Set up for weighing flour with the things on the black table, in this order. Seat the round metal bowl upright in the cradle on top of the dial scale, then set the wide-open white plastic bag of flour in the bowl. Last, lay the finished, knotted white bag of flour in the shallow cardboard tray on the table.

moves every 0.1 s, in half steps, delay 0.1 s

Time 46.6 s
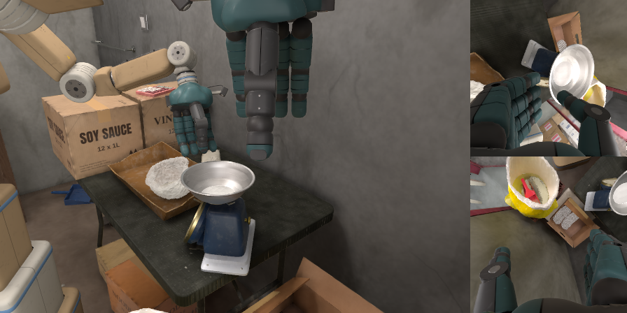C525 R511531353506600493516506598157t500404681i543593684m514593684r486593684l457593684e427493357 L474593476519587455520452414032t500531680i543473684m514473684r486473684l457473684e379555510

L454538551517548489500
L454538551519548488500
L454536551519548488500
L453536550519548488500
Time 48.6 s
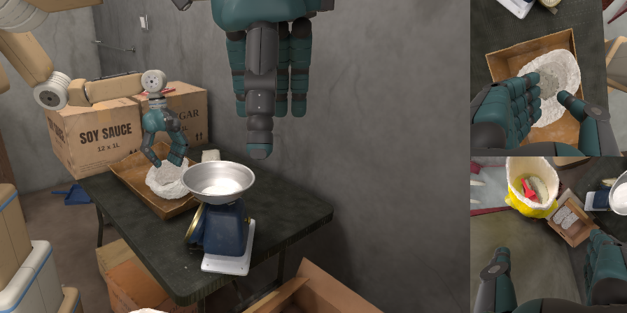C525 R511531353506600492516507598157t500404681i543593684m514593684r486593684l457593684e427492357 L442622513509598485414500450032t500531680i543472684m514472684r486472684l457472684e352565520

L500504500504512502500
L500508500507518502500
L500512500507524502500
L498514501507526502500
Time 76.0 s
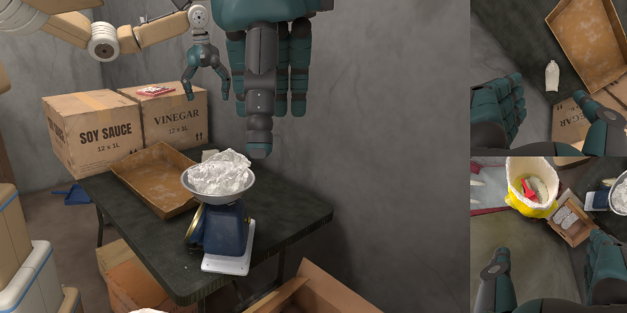C525 R511531353506600492516507598157t500404681i543593684m514593684r486593684l457593684e427493357 L475574566509599508401509492102t500566680i543437683m514437683r486437683l457437683e388526543

L490492584506504498500
L492492565
L492494542506502498500
L494492518
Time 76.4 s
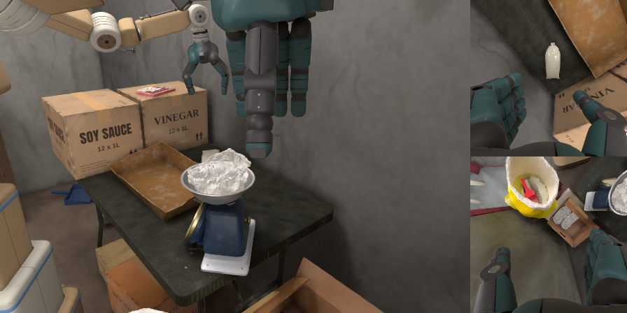C525 R511531353506600492516507598157t500404681i543593684m514593684r486593684l457593684e427493356 L474573581509599510401510495102t500566680i543437683m514437683r486437683l457437683e388520548

hold
hold
hold
hold
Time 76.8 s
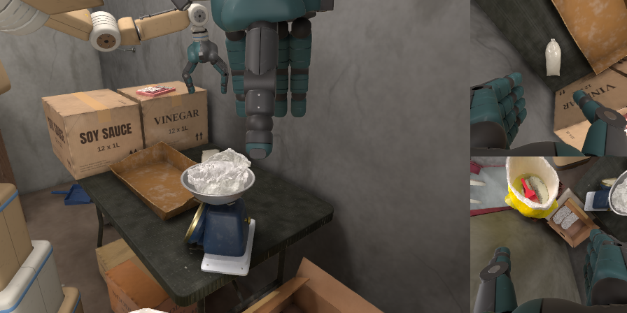C525 R511531353506600492516507598157t500404681i543593684m514593684r486593684l457593684e427493356 L474573582510599511401510495102t500566680i543437683m514437683r486437683l457437683e388520548

R492502499 L496502498
R493512498e505494513 L496512498e520504487
R493524498e505506513 L496522495e519516488
R492536496e504516512 L496532495e519526488
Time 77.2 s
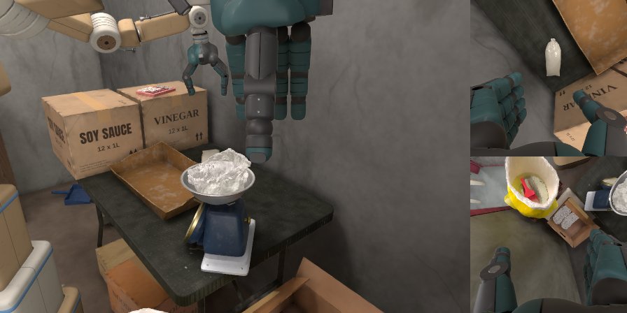C525 R511534353506600492516507598157t500404681i543593684m514593684r486593684l457593684e427496357 L474577582510599511401510495102t500566680i543437683m514437683r486437683l457437683e388523547

R493540498e504522512 L498536497e519530488
R493550498e504530512 L495548497e517536486
R493546498e504526512 L496542495e517534489
R493540498e504524512 L495538497e517530489
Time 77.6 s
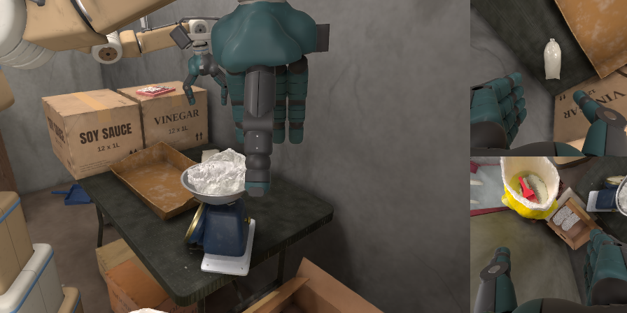C525 R511546353506600492516507598157t500404681i543593684m514593684r486593684l457593684e427506356 L474588582510599511401510495102t500566680i543437683m514437683r486437683l457437683e388533547

R493536498e504520512 L496532498e517528489
R492536499e505520513 L495534497e517530489
R493534498e505518513 L495532497e518528491
R493534498e507518512 L495532497e517528489
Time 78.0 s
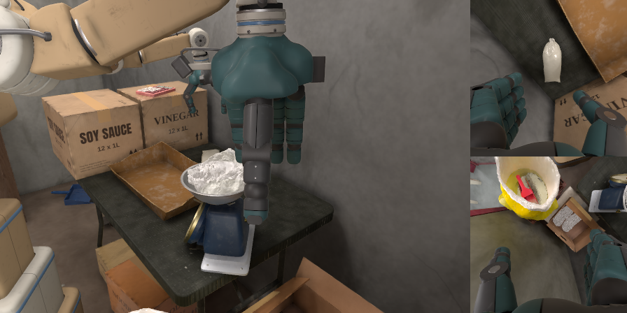C525 R511555353506600492516507598157t500404681i543593684m514593684r486593684l457593684e427515356 L474597582510599511401510495102t500566680i543437683m514437683r486437683l457437683e388541547

R493534498e507518512 L498532497e518526491
R493534498e507518512 L498532497e518528491
R493538498e506522511 L496534498e518530491
R493538498e506524511 L496536498e517532489
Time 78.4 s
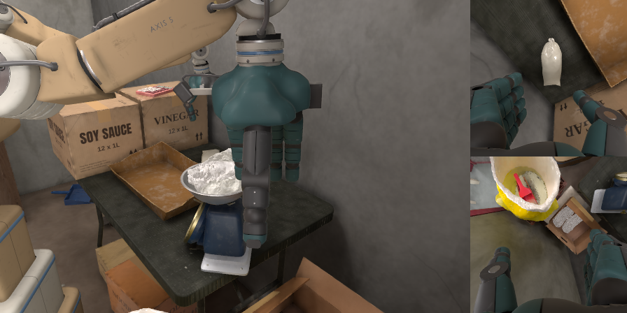C525 R511562353506600492516507598157t500404681i543593684m514593684r486593684l457593684e427523356 L474604582510599511401510495102t500566680i543437683m514437683r486437683l457437683e388550547

R493540498e506524511 L495538497e517532489
R493536498e506520511 L495534497e515530490
R493532498e507518512 L496528498e517528492
R493534498e507522512 L496532498e518530491
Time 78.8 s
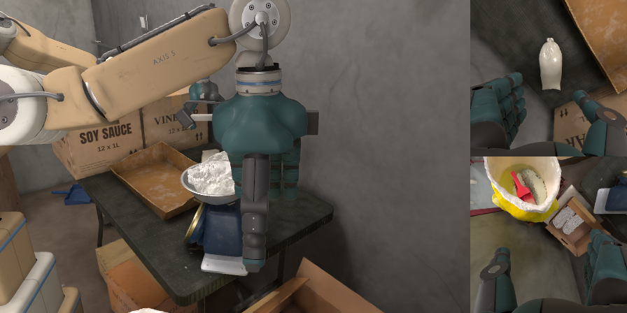C525 R511570353506600492516507598157t500404681i543593684m514593684r486593684l457593684e428532356 L474612582510599511401510495102t500566680i543437683m514437683r486437683l457437683e388558548

R493536498e506524511 L498534497e518532491
R493538498e506524511 L496536495e517534492
R496536498e506524511 L495534497e517532492
R494534499e506524511 L496532498e517530492
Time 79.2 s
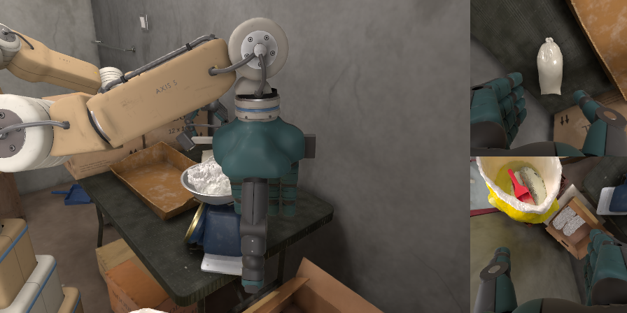C525 R511579353506600492516507598157t500404681i543593684m514593684r486593684l457593684e428542356 L474621582510599511401510495102t500566680i543437683m514437683r486437683l457437683e388568548

R493526498e507520509 L496524498e518528494
R493516498e507512509 L496514498e516522495
hold
R494498499
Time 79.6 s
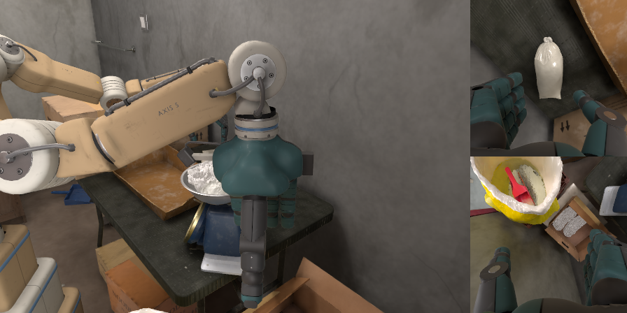C525 R511583353506600492516507598157t500404681i543593684m514593684r486593684l457593684e428547356 L474626582510599511401510495102t500566680i543437683m514437683r486437683l457437683e388574549

hold
hold
hold
L499514496
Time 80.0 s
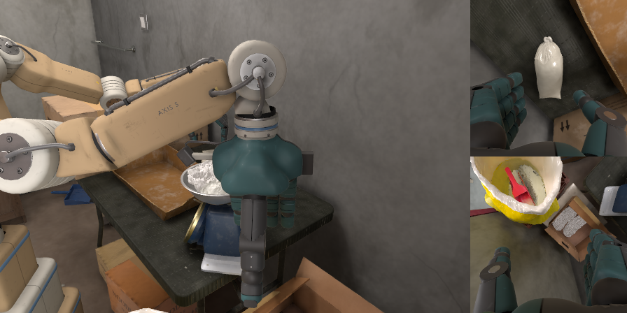C525 R511583353506600492516507598157t500404681i543593684m514593684r486593684l457593684e428547356 L474626582510599511401510495102t500566680i543437683m514437683r486437683l457437683e388573549

L501532494
L502550493
L504560492
L504558492
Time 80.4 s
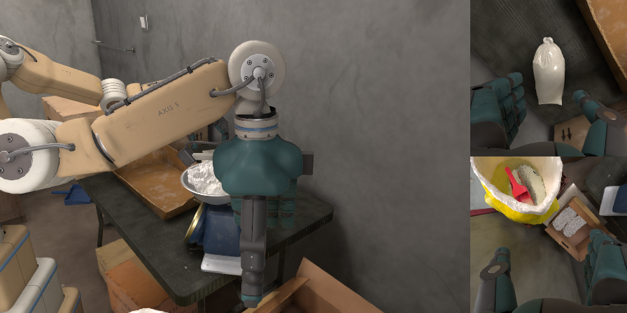C525 R511583353506600492516507598157t500404681i543593684m514593684r486593684l457593684e428547356 L475636581509599511401510495102t500566680i543437683m514437683r486437683l457437683e389576545

L502548493
L499538496
L496534498
L496528498
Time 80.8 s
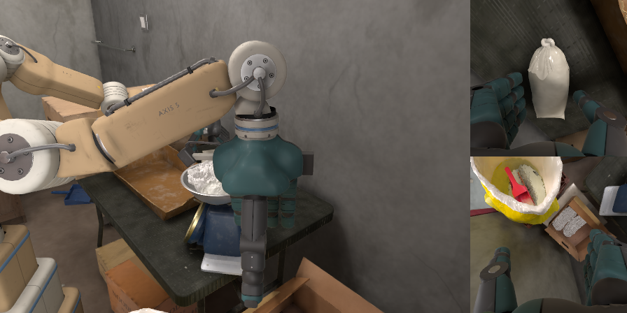C525 R511583353506600492516507598157t500404681i543593684m514593684r486593684l457593684e428547356 L476647581509599511401510495102t500566680i543437683m514437683r486437683l457437683e391577542

L496522498
L496512498
L493512498
hold
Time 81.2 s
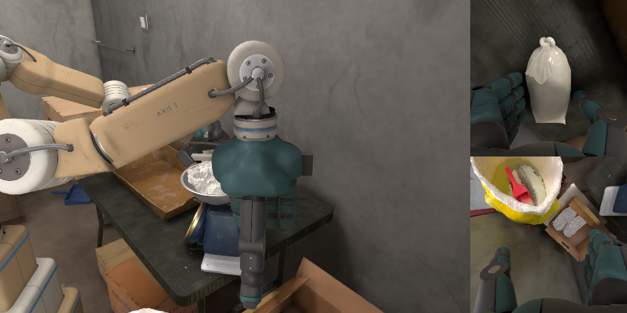C525 R511584353506600492516506598157t500404681i543593684m514593684r486593684l457593684e428547356 L476649581508599511401509495103t500566680i543437683m514437683r486437683l457437683e394576541

hold
L493502498t500496500i500503500m500503500r500503500l500503500
L493494498t500497500i500501500m500501500r500501500l500501500
Lt500493500i500503500m500503500r500503500l500503500
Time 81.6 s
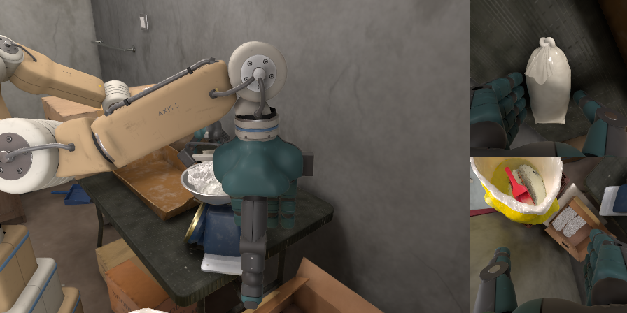C525 R511584353506600492516507598157t500404681i543593684m514593684r486593684l457593684e428547356 L476649581508599511400508495101t500565680i543439683m514439683r486439683l457439683e393576541

Lt500489500i500505500m500505500r500505500l500505500
L495496497t500485500i500507500m500507500r500507500l500507500
L496498495t500484500i500508500m500508500r500508500l500508500
Lt500485499i500509500m500509500r500509500l500509500
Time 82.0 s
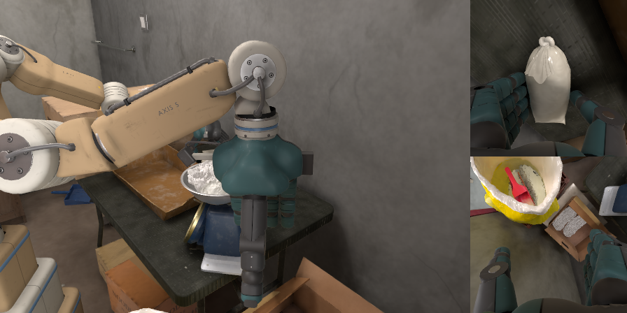C525 R511583353506600492516507598157t500404681i543593684m514593684r486593684l457593684e428547356 L476649581509599511401510495083t500554680i543445683m514445683r486445683l457445683e392577541

Lt500486499i500509500m500509500r500509500l500509500
Lt500486499i500509500m500509500r500509500l500509500
Lt500487498i500509499m500509499r500509499l500509499
Lt500487498i500509499m500509499r500509499l500509499
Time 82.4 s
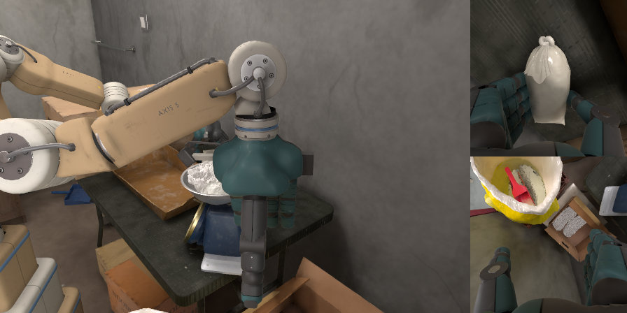C525 R511583353506600492516507598157t500404681i543593684m514593684r486593684l457593684e428547356 L476649581509599511401510495066t500545679i543453683m514453683r486453683l457453683e392577541

Lt500488498i500509499m500509499r500509499l500509499
L493492498t500488499i500509500m500509500r500509500l500509500
L493480498t500488499
L495464497t500488498i500508499m500508499r500508499l500508499
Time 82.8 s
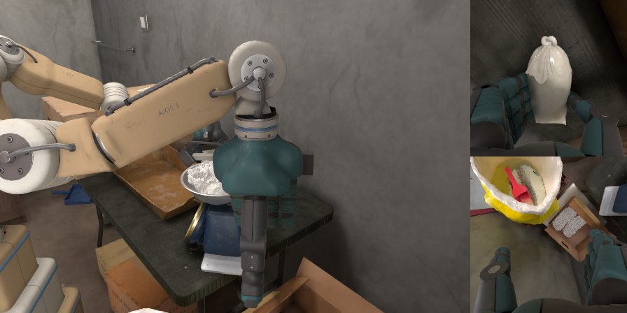C525 R511584353506600492516507598157t500404681i543593684m514593684r486593684l457593684e428547356 L476648581509599511401510495058t500542679i543458683m514458683r486458683l457458683e391578542

L496446495t500487498i500508499m500508499r500508499l500508499
L493434495t500487498
L487434490i500507499m500507499r500507499l500507499
L480438480t500487497i500507499m500507499r500507499l500507499
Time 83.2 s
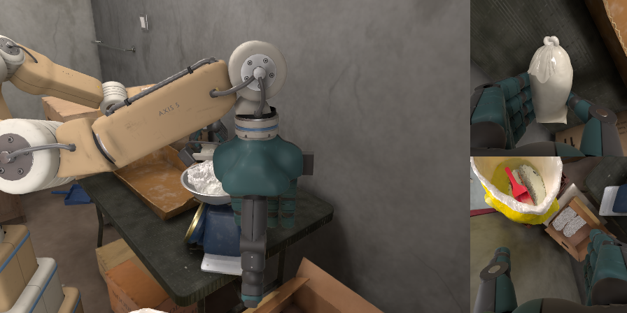C525 R511583353506600492516507598157t500404681i543593684m514593684r486593684l457593684e428547356 L475635579510599512401511495053t500540679i543461683m514461683r486461683l457461683e388577545

L471442472t500487497
L466446466
L469458471498500501500t500487498
L477470477i500506499m500506499r500506499l500506499
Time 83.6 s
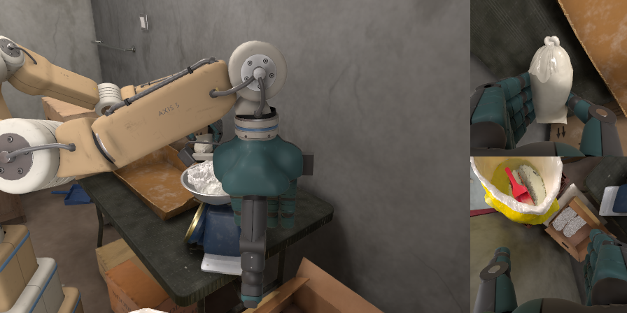C525 R511583353506600492516507598157t500404681i543593684m514593684r486593684l457593684e428547356 L469626574511599512401511495051t500540679i543462683m514462683r486462683l457462683e382580549

Lt500487498
L496492495i500507499m500507499r500507499l500507499
Lt500487497
hold
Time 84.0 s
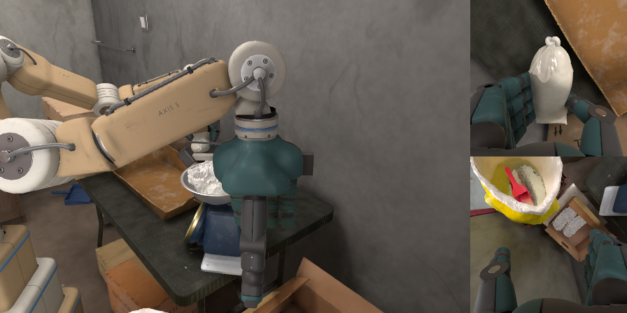C525 R511583353506600492516507598157t500404681i543593684m514593684r486593684l457593684e428547356 L468625573510599511401510495050t500539679i543463683m514463683r486463683l457463683e381580550

hold
Lt500487497
R495498497 L496494495i500506499m500506499r500506499l500506499
L499494493
hold
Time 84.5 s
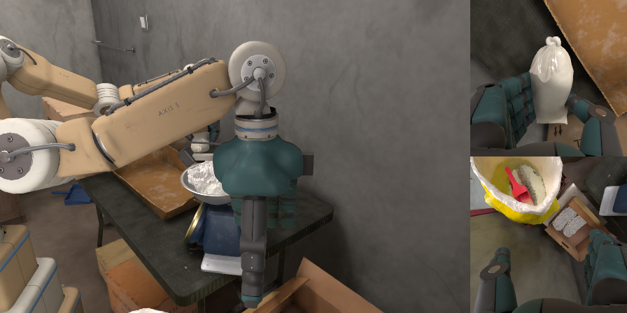C525 R511584353506600492516507598157t500404681i543593684m514593684r486593684l457593684e428547356 L468625572510599511401510495049t500539679i543463683m514463683r486463683l457463683e381580550

hold
hold
hold
hold
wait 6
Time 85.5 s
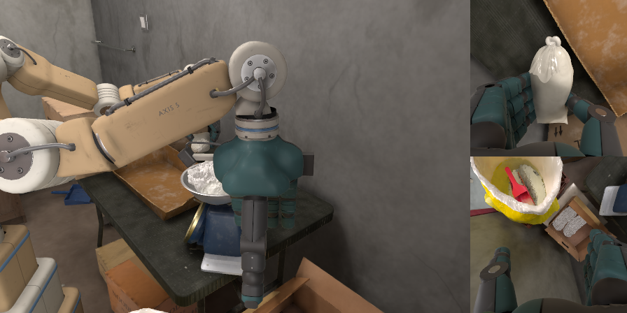C525 R511584353506600492516507598157t500404681i543593684m514593684r486593684l457593684e428547356 L469625572510599511401510495049t500539679i543464683m514464683r486464683l457464683e381580549

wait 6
L496492498
R493492498 L496488498
R493482498e503470510 L496478498e515482490
R493470498e503456510 L498466497e514468489
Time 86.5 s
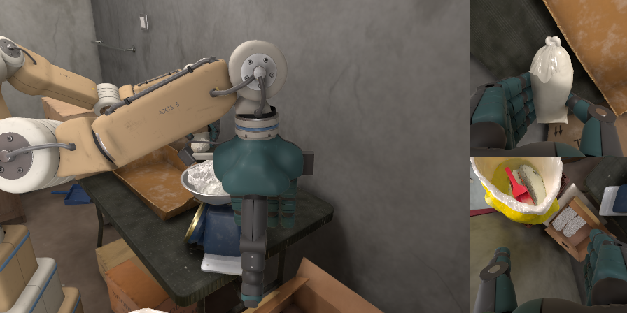C525 R511581353506600492516507598157t500404681i543593684m514593684r486593684l457593684e428546356 L469623572510599511401510495049t500539679i543464683m514464683r486464683l457464683e381579550

R493460498e503444513 L499456498m500506499e514456489
R493454498e503436513 L496452498e516452488
R494446499e504430515 L496442498e515448490
R494450499e504434515 L498446497i500506499r500506499l500506499e515452490
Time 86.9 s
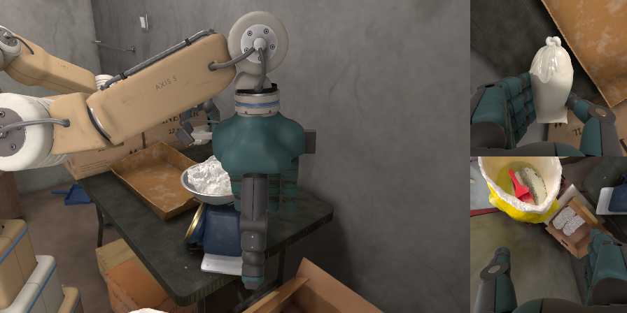C525 R511572353506600492516507598157t500404681i543593684m514593684r486593684l457593684e428536356 L468614572510599511401510495049t500539679i543464683m514464683r486464683l457464683e381570549

R493458498e503440513 L498454497e517456489
R493464498e503444513 L496460498e514458489
R493460498e503442513 L498456497t500486497e514456489
R493456498e503440513 L496454498e514454489
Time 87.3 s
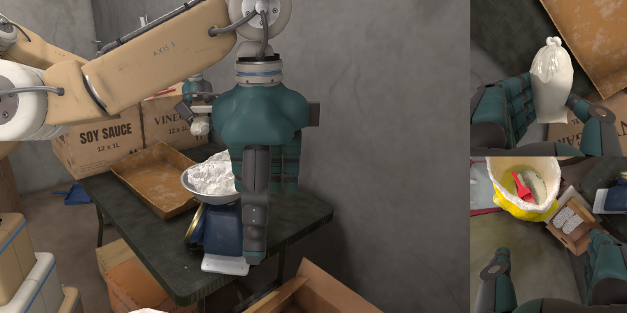C525 R511564353506600492516507598157t500404681i543593684m514593684r486593684l457593684e428527356 L469605572510599511401510495049t500539679i543464683m514464683r486464683l457464683e382561549

R493458498e504440512 L496456498e514454489
R493458498e503440513 L496454498e514454489
R493458498e504440512 L498454497m500506499e515454490
R493458498e504440512 L498454497e515454490
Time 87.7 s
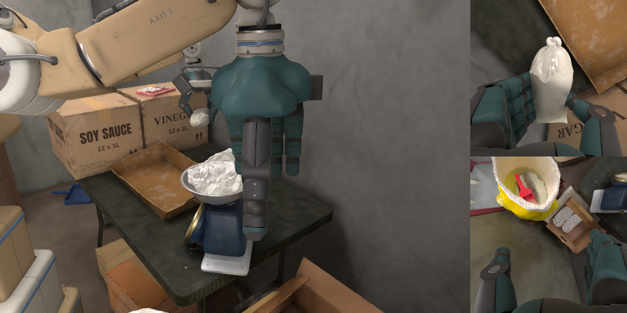C525 R511555353506600492516507598157t500404681i543593684m514593684r486593684l457593684e428517357 L469596572510599511401510495048t500538679i543464683m514464683r486464683l457464683e382552549

R493458498e504440512 L498454497i500506499r500506499e514454489
R493458498e504440512 L496454498l500506499e514454489
R493456498e504438512 L496452498e515454490
R492458499e504440512 L496456498e515456490
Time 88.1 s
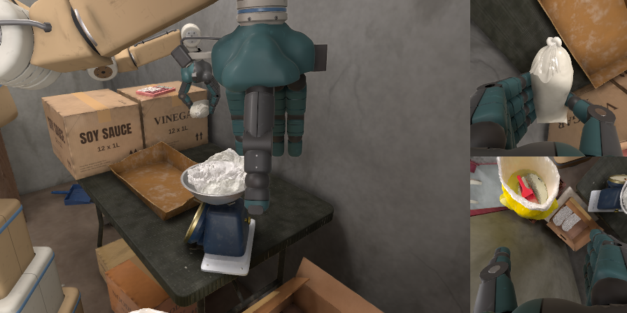C525 R511546353506600492516507598157t500404681i543593684m514593684r486593684l457593684e428508357 L469587572510599511401510495048t500538679i543464683m514464683r486464683l457464683e381543549

R492460499e504442512 L498456497e517456489
R493460498e504442512 L498456497e517456489
R492460496e504440512 L498456497e517456489
R492464496e504442512 L496460498e514456489
